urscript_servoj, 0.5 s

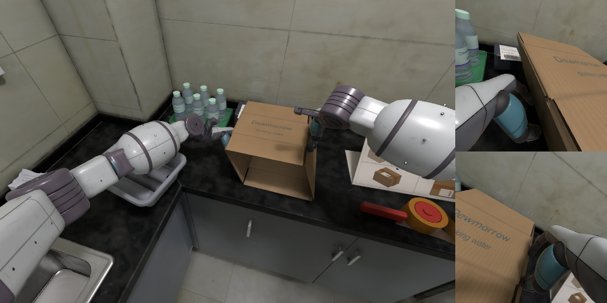R joints 81 50 -74 104 38 -77 74, 761 -239 169, 1 0 -100, 96 -29 1, 50, tips 23 22 154, 30 93 154, 6 93 154. L joints 67 30 -64 69 94 -44 20, 798 13 39, -33 -66 -67, -94 27 19, 50, tips 22 -22 153, 30 -93 155, 6 -93 155. Torso joints 525. Base. Head 6 46. Camera 161 7 701, 69 7 -72, 10 -100 0
servoj([1.4095, 0.8700, -1.2993, 1.8231, 0.6567, -1.3479, 1.2870]) # right
rq_move(147) # right
set_thumb([0.023, 0.022, 0.154]) # right
set_index([0.030, 0.093, 0.154]) # right
set_middle([0.006, 0.093, 0.154]) # right
servoj([1.1726, 0.5178, -1.1134, 1.1993, 1.6325, -0.7646, 0.3505]) # left
rq_move(147) # left
set_thumb([0.022, -0.022, 0.153]) # left
set_index([0.030, -0.093, 0.155]) # left
set_middle([0.006, -0.093, 0.155]) # left
set_torso([0.525])
set_base([0.000, 0.000, 0.0000])
set_head([0.0986, 0.7991])

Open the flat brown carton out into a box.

servoj([1.3963, 0.7834, -1.3270, 1.7791, 0.6114, -1.3618, 1.3337]) # right
rq_move(148) # right
set_thumb([0.022, 0.023, 0.154]) # right
set_index([0.030, 0.093, 0.155]) # right
set_middle([0.006, 0.094, 0.154]) # right
servoj([1.1397, 0.5026, -1.0478, 1.1392, 1.7507, -0.8084, 0.2221]) # left
rq_move(148) # left
set_thumb([0.021, -0.022, 0.153]) # left
set_index([0.030, -0.093, 0.154]) # left
